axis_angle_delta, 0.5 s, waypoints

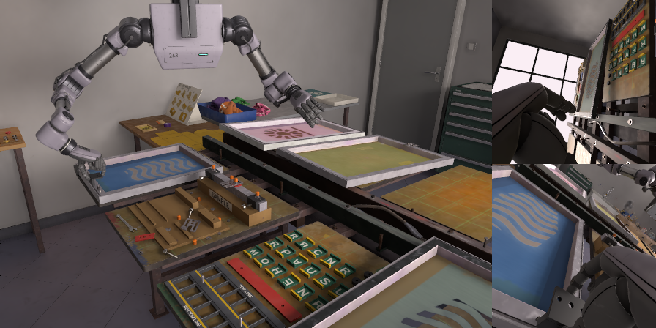R 280 -403 95, -1 11 -99, -18 98 11, 23, tips 15 20 124, 23 71 126, 5 45 63, -12 43 56, -28 40 51. L 427 413 282, 42 53 -74, -90 36 -26, 96, tips 15 12 123, 26 -105 124, 5 -106 125, -16 -106 122, -40 -102 103. Base. Camera 1728 -179 668, -90 23 -36, 25 97 0

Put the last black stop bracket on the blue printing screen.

right position: 0.3 0.0 -2.7; rotation: -0.62 -0.61 0.49 4.3; gripper: 0.8; thumb: 0.1 1.0 -0.1; index: -0.1 -0.9 -0.2; middle: 0.0 0.0 0.0; ring: 0.0 0.0 0.0; little: 0.0 0.0 0.1
left position: 0.0 0.0 0.0
base: 0.0 0.0 0.0
